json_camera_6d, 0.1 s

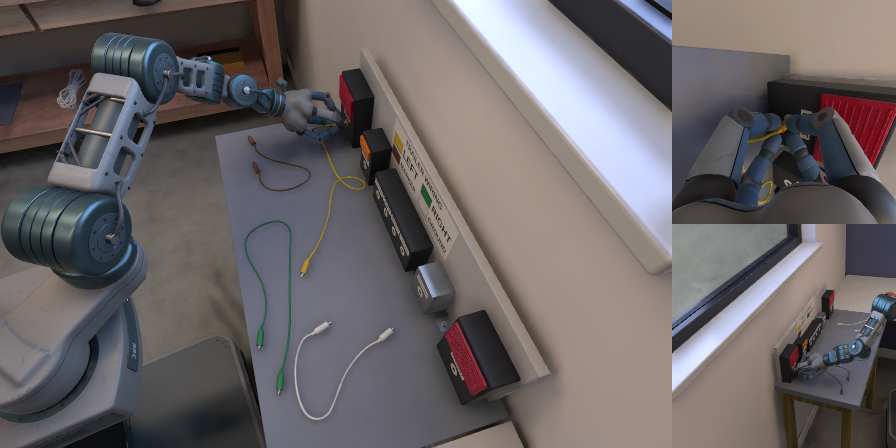R -3 -264 1005, 80 10 58, 57 16 -81, 16, tips 0 -19 157, 16 0 156, 0 16 156, -18 0 156. Base. Camera 1556, 0 -54 -84
{"arm": {"position": [-0.003, -0.264, 1.005], "rotation": [0.178, -0.981, -0.074, 0.566, 0.164, -0.808], "gripper": 0.016, "thumb": [0.000, -0.019, 0.157], "index": [0.016, 0.000, 0.156], "middle": [0.000, 0.016, 0.156], "ring": [-0.018, 0.000, 0.156]}, "base": [0.000, 0.000, 0.000]}

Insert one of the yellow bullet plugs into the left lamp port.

{"arm": {"position": [-0.008, -0.267, 0.998], "rotation": [0.178, -0.981, -0.074, 0.566, 0.163, -0.808], "gripper": 0.030, "thumb": [0.000, -0.024, 0.157], "index": [0.024, 0.000, 0.158], "middle": [0.000, 0.024, 0.157], "ring": [-0.025, 0.000, 0.157]}, "base": [0.000, 0.000, 0.001]}
